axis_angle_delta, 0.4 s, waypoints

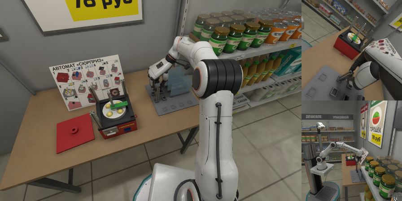R 610 245 130, 0 0 -100, -51 86 0, 5, tips 22 46 176, 23 81 178, 10 63 91, -14 58 81, -31 59 73. Base. Camera 18 172 722, 63 12 -77, 19 -98 0

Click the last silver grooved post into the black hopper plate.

position: -0.1 -0.1 0.5; rotation: -0.89 -0.44 0.14 0.1; gripper: 0.0; thumb: 0.2 1.8 -0.6; index: 0.3 -1.8 -0.6; middle: 0.0 0.1 -0.2; ring: -0.1 0.2 -0.1; little: 0.0 0.0 0.0
base: 0.0 0.0 0.0
